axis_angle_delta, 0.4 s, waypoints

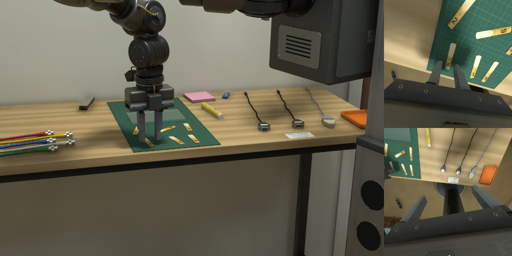R 315 -35 306, 0 0 -100, 0 -100 0, 110. L 404 302 24, 0 0 -100, -23 -97 0, 29. Base. Camera -847 1078 555, 77 -55 -33, -58 -81 1

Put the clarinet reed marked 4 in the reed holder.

right position: 0.0 0.0 0.0
left position: -0.1 0.0 -0.7; gripper: 2.6
base: 0.0 0.0 0.0
